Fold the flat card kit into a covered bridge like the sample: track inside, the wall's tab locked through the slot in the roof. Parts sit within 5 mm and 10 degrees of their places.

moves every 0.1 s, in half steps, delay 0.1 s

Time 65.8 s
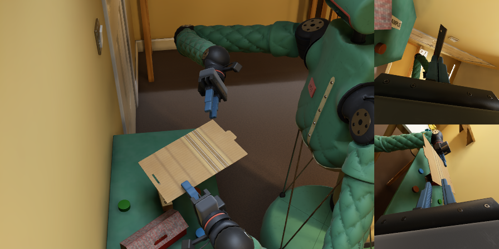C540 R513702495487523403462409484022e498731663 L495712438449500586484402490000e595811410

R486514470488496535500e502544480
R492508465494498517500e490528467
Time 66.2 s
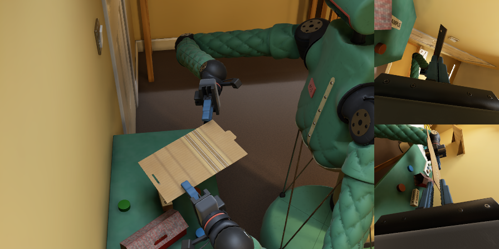C540 R510704489486512402484402490015e499739660 L494712438449500586484402490000e595812410

R501498494
hold
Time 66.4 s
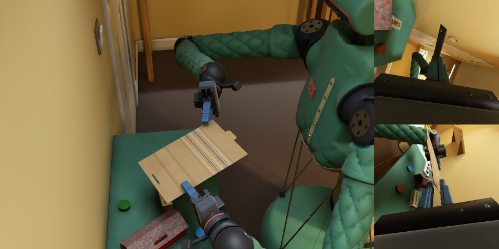C540 R510705487486512402484402490015e498740657 L494712438450500586484402490000e595812410

hold
hold
R502498502500500500485
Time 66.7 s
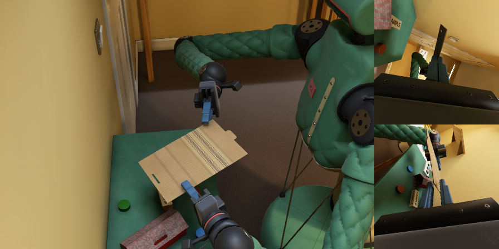C540 R510705487486512402483402490015e498740657 L495711438449500586484402490000e595812410

hold
hold
hold
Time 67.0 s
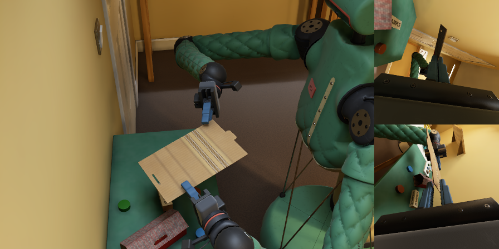C540 R510705487486513402483402490015e498740657 L494712438449500586484402490000e595812410

L502496502500500502500
R502496500500500498500 L502494502497500508500
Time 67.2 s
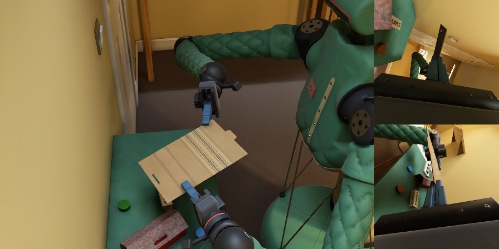C540 R510705487486512402483402490000e498740657 L495712438449500586484402490000e595812410

R502496500503500494500 L502492502492500517500
R502496502505500489500 L504484502482500530500
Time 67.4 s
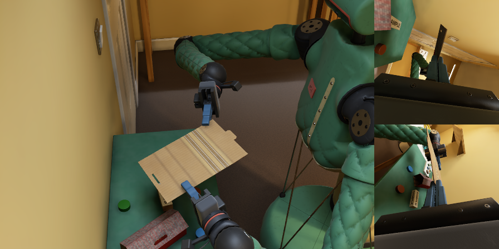C540 R510705487486513402483402490000e498740657 L494711438449500586486401491000e595812410

R502494502508500485500 L505478505477500539500e474498513
R500494500510500485500 L507474507474500545500e472498517
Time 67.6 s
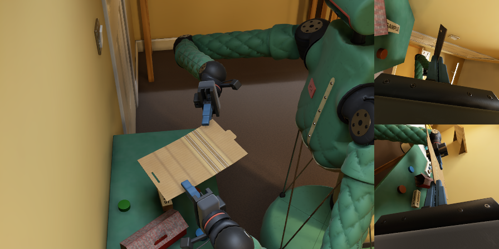C540 R510705487486515402479403488000e497738657 L495710438449500586497400498000e593812410

R500494500510500483500 L509474509472500549500e472498517
R500494500510502481500 L515474510472502549500e474498515
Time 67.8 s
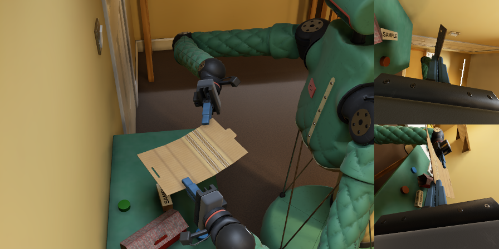C540 R510704487488520403473405484000e496734657 L495708438449499586513401507000e591811412

R498494498510502483500 L519476512474502549500e476500515
R496494498510502483500 L522476515472502549500e478502515
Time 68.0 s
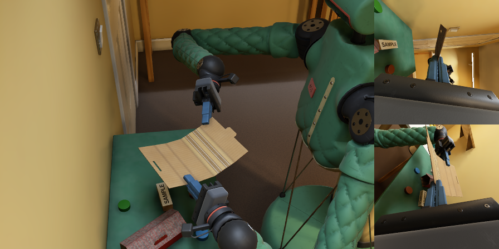C540 R510704487490524404467408480000e495731657 L496705439449499586531406518000e588811413

R498494498510502483500 L524478517472502547500e480502516
R500492500510502483500 L526478519472502549500e484502518
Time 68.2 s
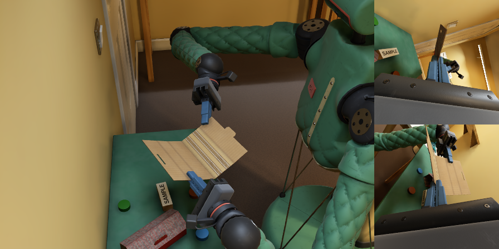C540 R510704487491529405461411477000e494728656 L498703440449499586547416527000e586811414

R500494500510502483500 L530482520472502549500e485504520
R498494500510500483500 L532486520472502549500
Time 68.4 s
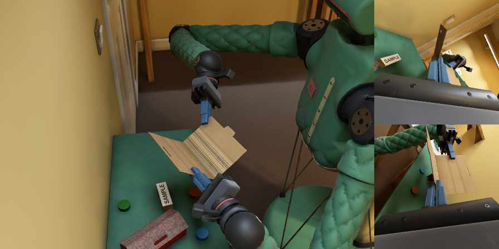C540 R510703487493533406455415473000e493725655 L501701441449499586561429535000e585811416

R498494500508500483500 L532488520474502549500
R500494500508500483500 L536490522472502549500
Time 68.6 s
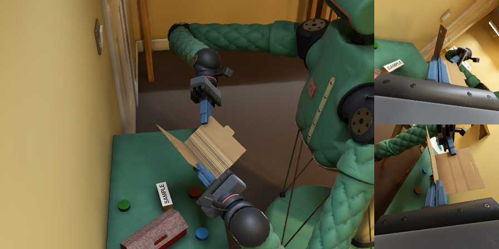C540 R509703486495537407450419470000e492722654 L504700443449499586573446542000e584812418

R500494500508500483500 L536494522474502545500e495512526
R500494500508500487500 L530496518479502538500
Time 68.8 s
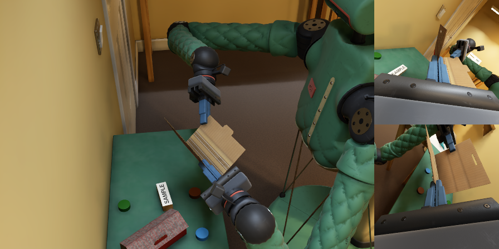C540 R509703486497541409445423468000e492721653 L507699445450499586581465547000e584813419

R502496502505500491500 L519498512484502528500
R500496502503500494500 L505500505485502526500
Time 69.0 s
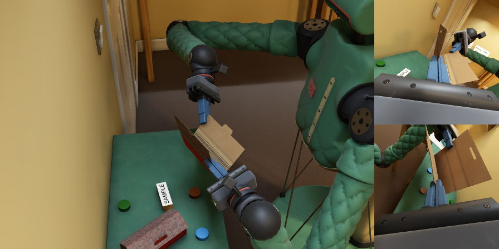C540 R509702486500544410441428465000e491719653 L510699447450499586585481549000e583814422

R500496502500500496500 L492504497484502530500
R502496502500500496500 L485510492479502536500e487506525
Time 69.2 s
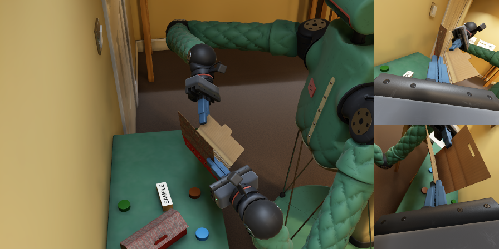C540 R509702486501545411439430464000e491718652 L511700447450499586586496550000e583815423

R502496502500500496500 L485518492475502543500e488508529
R502496502501500494500 L487526492472502549500e496514532
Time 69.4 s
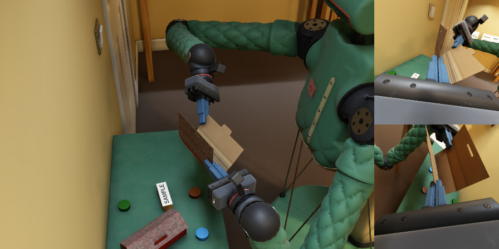C540 R509702486501546411438431464000e491718652 L509701447450499587586508550000e582815425

R502496502501498494500 L489534493472500549500e504518535
R504494502500498496500 L495534495474500545500e508518533
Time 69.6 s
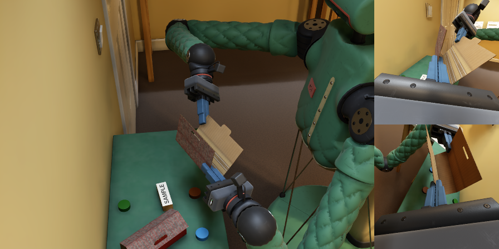C540 R508703486501547412436432463000e491717652 L507704446450499587583528548000e581816428

L498530498479502538500e508518529
L500518500e504510517
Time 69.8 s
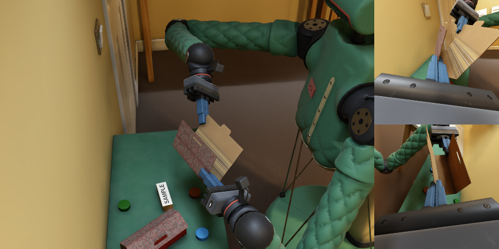C540 R508702486502547412436433462000e490717651 L506708445450499587577546545000e583818431

R502498502496498503500 L498502500500502500500e500500504
R503498504490498513500 L495486495510502481500e491490489
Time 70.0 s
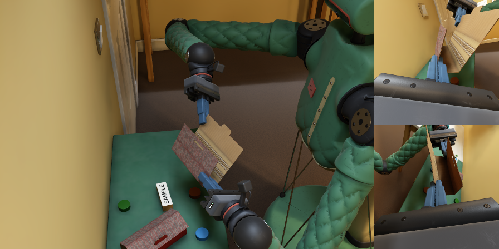C540 R509702486502548412435434462000e490717651 L506711445450499587573555542000e583820433

R505500505485498520500 L491474495520502466500
R505500505483500524500e512528518 L489470493525502457500
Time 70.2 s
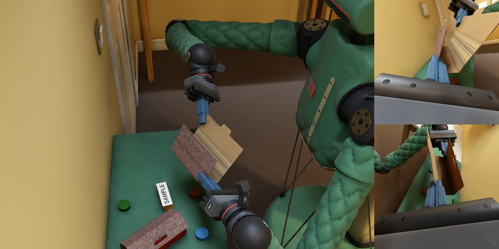C540 R509702486500545411439430464000e491718652 L505710444450500587576549544000e583819432

R505500505483500526500 L489468493528502453500
R505502505482498528500 L491466493528500453500
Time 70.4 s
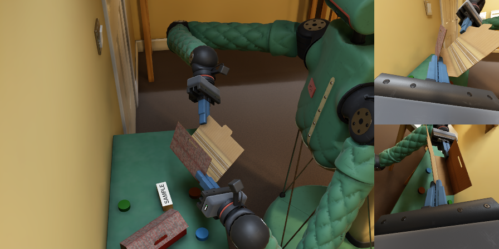C540 R509703486496540408445422468000e492720653 L504707444450500587582532547000e581816429

R503502504485498526500 L493470495525500457500e487484478
R503500504488500519500 L494476497520502466500
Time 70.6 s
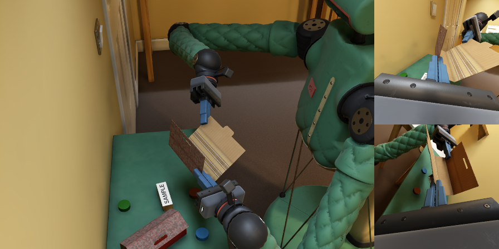C540 R509703486493534406454415473000e493724655 L502704443450500587586511550000e580814425

R504498502493500511500 L496484500515502480513
R504500502 L500490500507500489500
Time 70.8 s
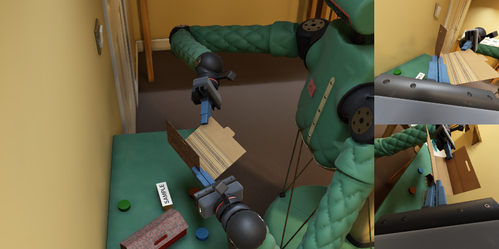C540 R509703487490529405461411477000e494727656 L501701442450500587587495550000e579812423

R504498502498498502500
hold
